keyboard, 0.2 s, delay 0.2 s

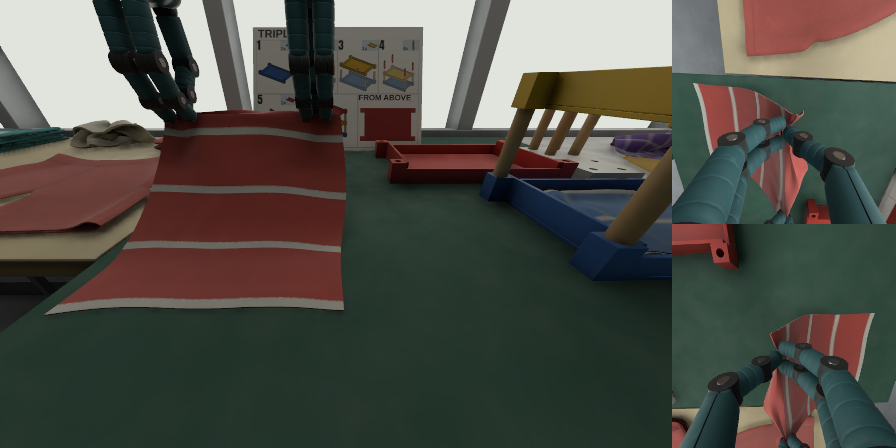R -23 21 288, 0 100 0, 2 0 -100, 0, tips 0 -10 146, 12 2 147, -12 0 147. L -178 21 285, 0 100 0, 0 0 100, 0, tips 0 7 147, 12 -6 148, -12 -5 147. Base. Head 0 32. Camera 146, 0 53 85, 100 0 0

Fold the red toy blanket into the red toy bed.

R> a1 r4 L> r4
